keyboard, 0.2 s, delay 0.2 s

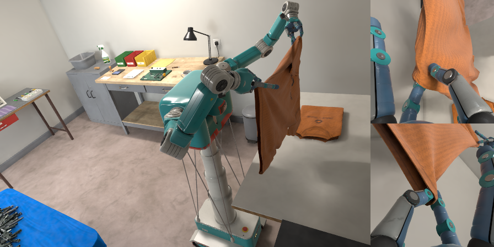R 154 448 861, 68 48 56, 38 -88 30, 0, tips 0 -2 123, 75 0 122, 0 4 127, -75 0 122. L 455 520 1372, -16 52 -84, -99 -9 13, 0, tips 0 2 124, 83 0 119, 0 -11 126, -81 0 120. Base. Camera 2000, -13 54 83, 97 23 0

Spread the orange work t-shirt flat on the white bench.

R> a23 f35 w18 l1 L> a19 f37 w11
